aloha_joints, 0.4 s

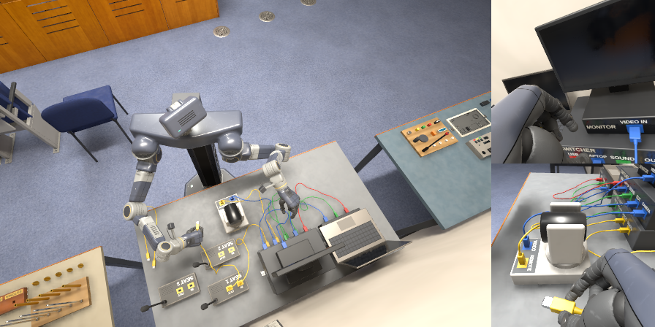R joints 13 69 -59 63 105 -98 -28, 432 20 163, -55 0 -83, 0 100 0, 4, tips 15 32 124, 16 57 125, 7 45 63, -10 42 56, -22 42 51. L joints 95 71 -48 121 51 -89 56, 412 471 315, 47 2 -88, -61 -72 -34, 16, tips 15 -25 124, 16 -69 125, 6 -43 74, -10 -40 66, -22 -39 59. Torso joints 550. Base. Camera 687 261 1477, -43 2 -90, 4 100 0
[1.651, 1.246, -0.831, 2.109, 0.893, -1.550, 0.972, 0.17, 0.015, -0.025, 0.124, 0.016, -0.069, 0.125, 0.006, -0.043, 0.074, -0.010, -0.040, 0.066, -0.022, -0.039, 0.059, 0.224, 1.212, -1.022, 1.098, 1.833, -1.716, -0.494, 0.04, 0.015, 0.032, 0.124, 0.016, 0.057, 0.125, 0.007, 0.045, 0.063, -0.010, 0.042, 0.056, -0.022, 0.042, 0.051, 0.550, 0.000, 0.000, 0.000]

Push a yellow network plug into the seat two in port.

[1.651, 1.250, -0.829, 2.110, 0.896, -1.553, 0.974, 0.17, 0.015, -0.025, 0.124, 0.015, -0.069, 0.125, 0.006, -0.043, 0.074, -0.010, -0.040, 0.066, -0.021, -0.039, 0.059, 0.102, 1.409, -0.999, 1.102, 1.673, -1.574, -0.621, 0.00, 0.017, 0.051, 0.117, 0.019, 0.038, 0.117, 0.006, 0.044, 0.064, -0.011, 0.043, 0.055, -0.021, 0.041, 0.052, 0.550, 0.000, 0.000, 0.000]
